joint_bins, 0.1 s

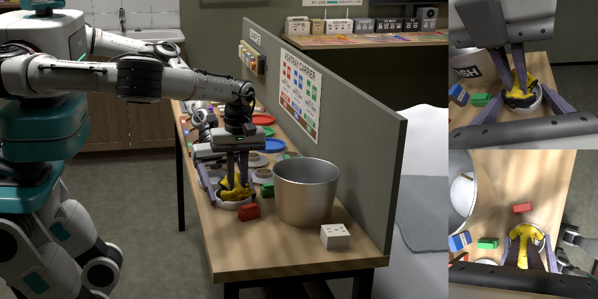R joints 94 28 -109 78 97 -74 -46, 534 -164 30, -1 0 -100, -100 -9 1, 17. L joints 77 13 -111 77 -52 6 -49, 524 -166 19, 24 -83 -50, -96 -28 0, 95. Torso joints 315. Base. Camera 435 -1337 606, 5 93 -36, 100 -6 0

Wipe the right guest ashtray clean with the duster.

129 132 128 138 126 129 135 18 128 128 128 128 128 128 128 170 128 128 128 128
